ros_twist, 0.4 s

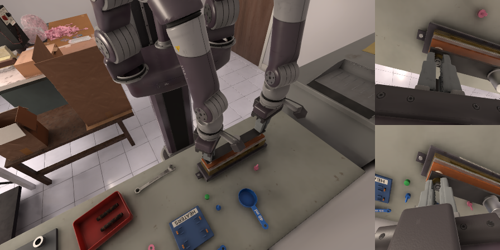R 390 -75 938, 0 0 -100, -54 84 0, 12. L 391 151 939, -1 1 -100, 12 -99 -1, 12. Base. Camera 632 -238 1436, -60 25 -76, 48 87 -9

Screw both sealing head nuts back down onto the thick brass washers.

right_twist: {linear: {x: 0.000, y: 0.000, z: -0.001}, angular: {x: -0.01, y: -0.01, z: 0.05}}
right_gripper: {position: 0.024}
left_twist: {linear: {x: 0.000, y: -0.001, z: -0.001}, angular: {x: 0.00, y: 0.00, z: 0.04}}
left_gripper: {position: 0.024}
cmd_vel: {linear: {x: 0.000, y: 0.000}, angular: {z: 0.000}}
